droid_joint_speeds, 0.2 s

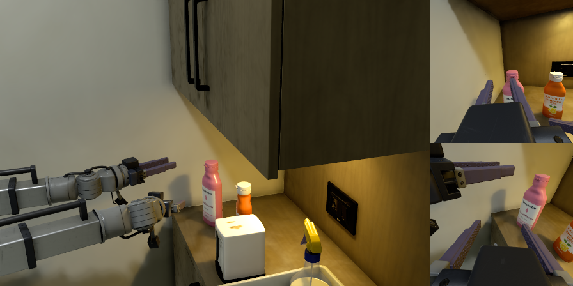R joints -14 96 123 65 -54 -75, 745 180 136, 39 85 -34, 91 -42 0, 80. L joints 2 39 55 -93 -17 92, 769 261 221, 95 32 1, 32 -95 0, 32. Torso joints 519. Camera 539 -1026 744, 26 90 -34, 96 -28 -2

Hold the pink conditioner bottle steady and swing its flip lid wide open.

[0.00, -0.002, -0.002, 0.00, 0.00, 0.00, 0.00, -0.01, 0.000, 0.000, 0.02, -0.01, -0.01, 0.60, -0.042]
